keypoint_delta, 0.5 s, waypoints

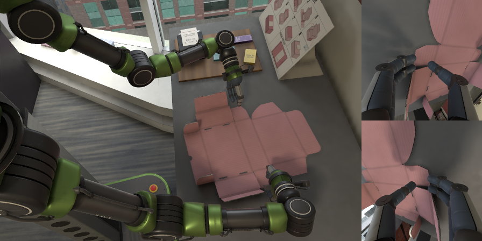R 194 940 336, -5 91 41, 11 41 -90, 23, tips 0 -21 145, 12 20 147, -12 20 146. L 121 940 685, 12 91 -40, 26 -41 -87, 23, tips 0 21 145, 12 -19 147, -12 -20 147. Base. Camera 1789, -10 84 54, 99 11 0

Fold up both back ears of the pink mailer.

R499513501501499504501502495t500500500i500500500m500500500 L500514500501497495498501503t500500500i500500500m500499501 B500500500
